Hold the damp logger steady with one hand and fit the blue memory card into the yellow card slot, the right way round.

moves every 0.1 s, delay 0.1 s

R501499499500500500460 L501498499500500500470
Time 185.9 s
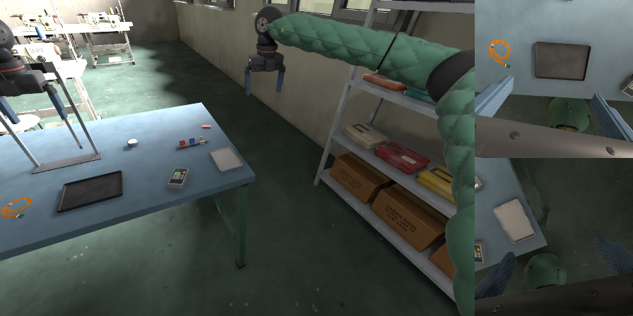C538 R522572443500600500597500526110e621534364 L357572387500600500596500526110e318533266

R497501500501500500460 L504501499501500500500
R492504501502499501460 L510505500502501500500
R483511503503499502460 L520512501503502500500
R474518506505498502465 L532518503505504500500
R466523509506498503500 L540524504507505500500
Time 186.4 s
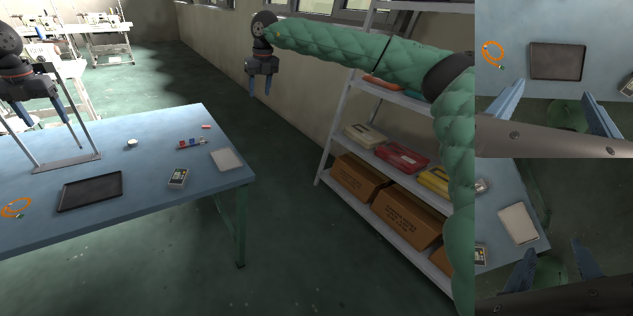C538 R517576444498600503596501527040e620535365 L362576387500600503597499524080e318535267

R463524509507498503500 L542526504508505500500e505510514
R463524509507498503500 L543526503508504499500e506508515
R462525509507497503500 L545526503508505499500
R462524509508497503500 L544526503507505500500
R461525509508497503500 L545526504508505500500
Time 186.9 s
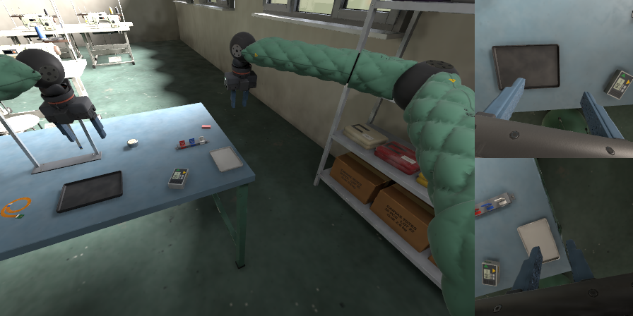C538 R497590449493599515595502532035e609541371 L385591390501599517599496515080e319539271

R462524509508498503500 L544527504508505500500
R463524509507498503500 L543526503508505500500e511512522
R462524509507498503500e467515511 L544526503508504501500
R462524509508498503500e467516510 L545526504508504501500
R462524509508497503500e466515509 L544526503508505501500
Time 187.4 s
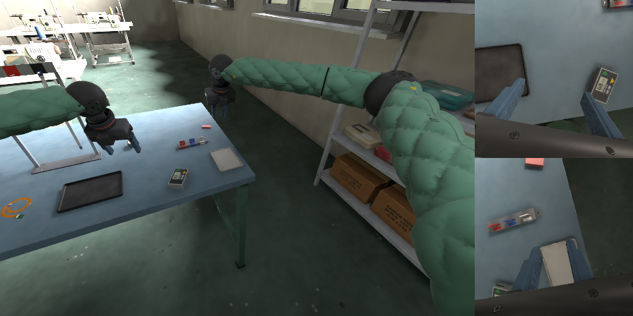C538 R479602454489596526594502535035e595548376 L405604392501596529600496507080e323545279

R462526509508497503500 L544528503508505501500
R462523510508498503500 L544525504508505501500e517518528
R462523509508498503500e464519507 L545525504508505501500e519516530
R464523508508498503500e463523506 L543525503508504501500e520518528
R466524507507498502500 L540526502507504501500
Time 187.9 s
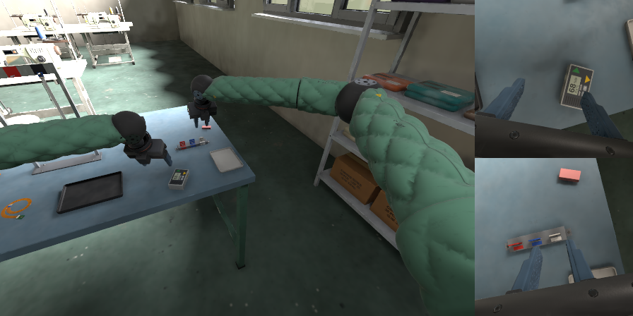C538 R456617460482590539592501540035e580553380 L430621395503590543600498498080e330552292

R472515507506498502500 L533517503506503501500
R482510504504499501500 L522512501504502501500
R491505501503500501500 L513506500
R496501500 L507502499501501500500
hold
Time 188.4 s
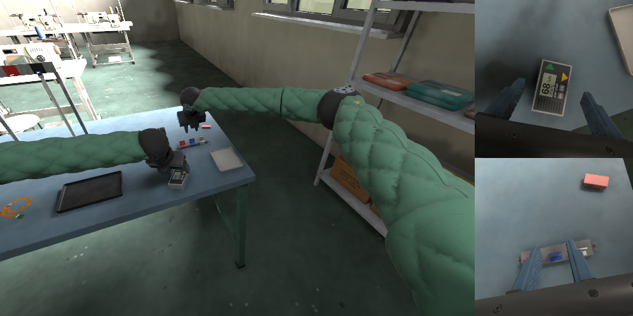C538 R445625462479587545591500542035e570559381 L443629396503587549600500494080e337560300

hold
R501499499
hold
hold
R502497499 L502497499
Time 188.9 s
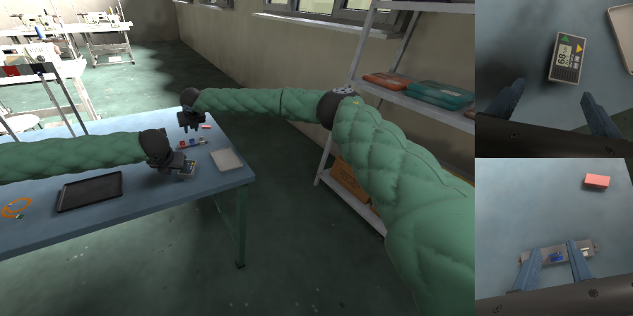C538 R445625462479587545591500542035e569560381 L443629396503587549600500493080e337560301

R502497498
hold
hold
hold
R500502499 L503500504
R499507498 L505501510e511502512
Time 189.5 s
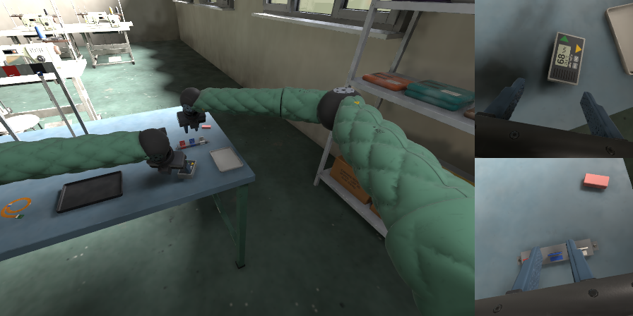C538 R445625462479587545591500542035e569559381 L443629396503587549600500493080e337560301

R499513498 L509503519e514503516
R499515498 L511505526501500500500e519507520
R499513499 L511508524e519510519
R500512498 L509510517e517511516
R500511498 L505512509e511511510
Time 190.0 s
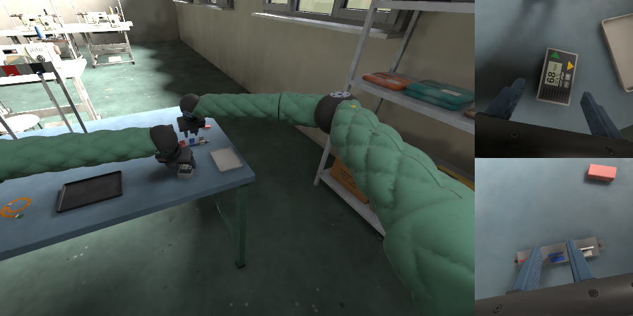C538 R444631462479587545591500542035e568563380 L447631406503587550600500493080e343561307

R500509498 L502514503e507511506
R500506499 L500515499500499500500
R501502499 L500513499
R501500499 L501510499
L501506499
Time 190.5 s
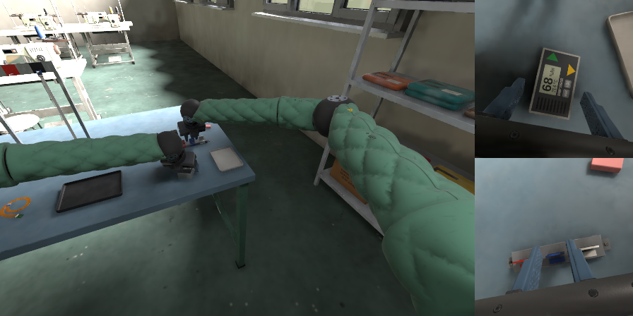C538 R444636461479587545591500542035e568565380 L448639409503587550600500494080e346565310

hold
hold
R501498499500500500477 L500499499501500500460
hold
hold
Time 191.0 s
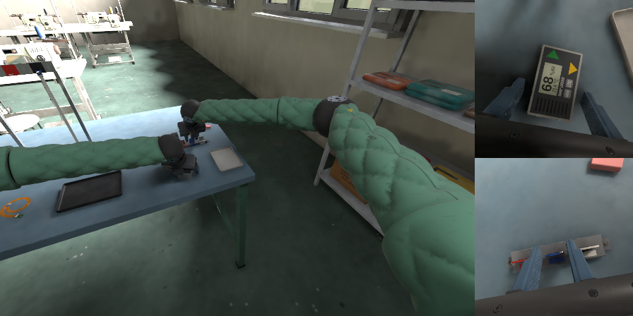C538 R444636461479587545591500542034e568565380 L448641409503586550600500494080e346566310

hold
L501498500
hold
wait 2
R500496499 L501495499
R500492499 L501491499
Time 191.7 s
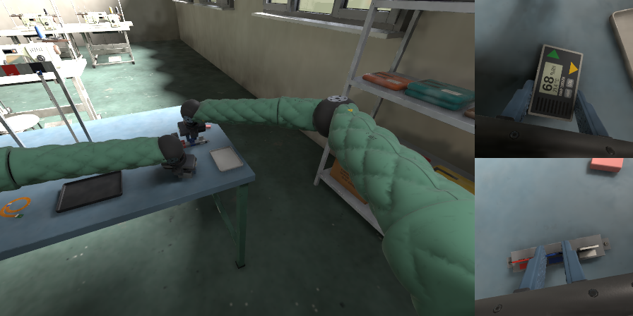C538 R444636461479587545591500542023e568565380 L448641409503586550600500494055e346566310

R501486499 L501485499500499500500
R501480499 L501482499502497499500
R502476497499502502500 L501484499504493498500
R502475493497503503500 L501489500506490497500e503506502
R504479488494506505500 L502492501507488496500e503509502
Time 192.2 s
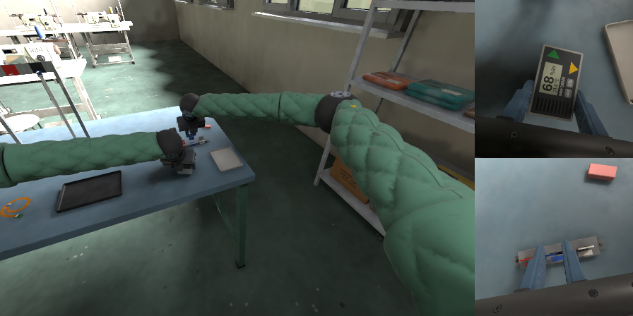C538 R444629461479587545591501541023e569562380 L448635409502585553600498499055e345565309

R505483484491509507500 L503493501508487495500e505512503
R507487481489511508500 L502494500508486494500e503515501
R507488479488512508500 L502494500509486494500
R507488478487512507500 L502494500509487494500
R507488478487512507500 L502494500509487494500
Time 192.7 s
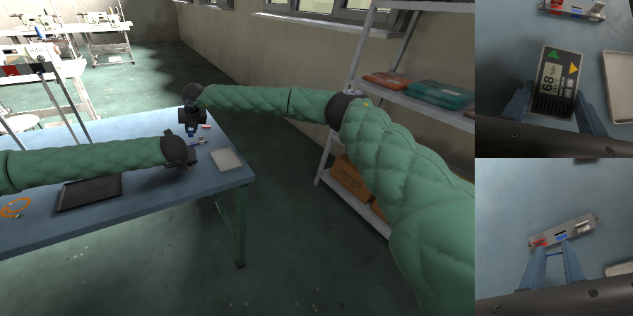C538 R446621453475590535596518524023e575561380 L449632410495577564597488523055e346570309

R506488478487513507500 L501493500510487493500
R506489478487513507500 L502494500510488493500
R507489478487513506500 L502493501510488493500e504515501
R507489478487512505500 L502494500510489492500
R507488478487512505500 L502493500510489492500
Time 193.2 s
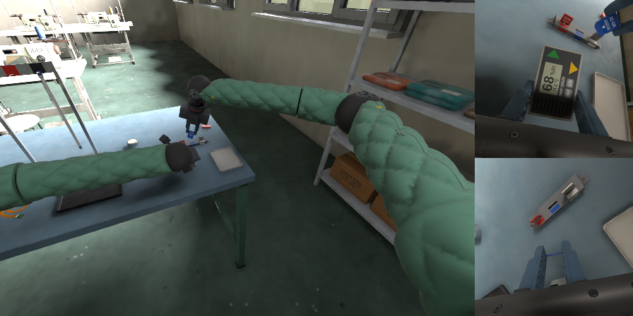C538 R450615442470593519595532495023e583562379 L449629411488566574587470540055e347578309

R507488479487513504500 L501494499510489492500
R506487478486513504500 L502494500510489491500
R506487478486512503500 L502494500511490491500
R505490480487511502500 L502493500511491492500e507518500
R503492481489510502500 L502494499511491492500e507517500
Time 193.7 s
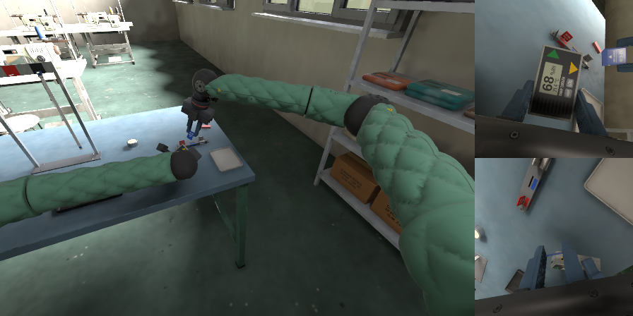C538 R453610431466594504588533465023e588563378 L450627411482554582571450549055e349588307

R499499484493507502500 L501493500511491491500e507517500
R496504488496504501500 L501494499510492492500
R495505492 L500495499508494494500
R496502495 L500497499505496496500
L500497499
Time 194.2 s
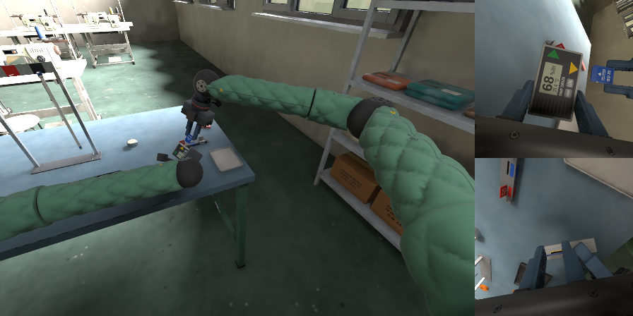C538 R453610424464593496582530452023e590565377 L450624411476542588556432548055e351595307

R499499498 L501497499501499499500
hold
hold
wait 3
R499498498 L499498499
hold
